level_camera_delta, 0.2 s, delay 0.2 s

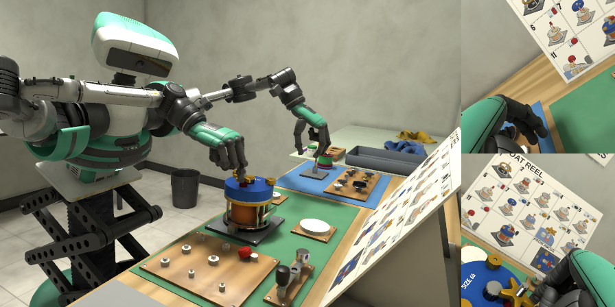R 25 229 688, 33 94 -10, 79 -33 -51, 0, tips 21 44 80, 16 55 127, 6 44 75, -10 40 66, -23 39 60. L 236 224 932, 0 100 0, -89 0 45, 29, tips 15 -24 124, 24 -69 125, 6 -69 125, -10 -40 66, -22 -40 59. Base. Camera 356, 1 25 97, 100 -5 0

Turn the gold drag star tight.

R494500526500500500500t500500500i501495498m500500500r500500500l500500500 L500500500500500500501t500501501i500500500m499500501r500500500l501500499 B500500500
